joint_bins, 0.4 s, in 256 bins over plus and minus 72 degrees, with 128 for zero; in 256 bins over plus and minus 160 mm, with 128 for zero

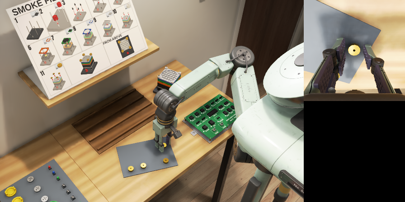R joints 44 105 -80 136 -72 86 -88, 518 143 27, 0 0 -100, 0 -100 0, 33. Torso joints 569. Base. Camera -129 732 1164, 54 -44 -71, -62 -78 1

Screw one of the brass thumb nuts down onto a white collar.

128 128 128 128 128 128 128 31 128 128 128 128
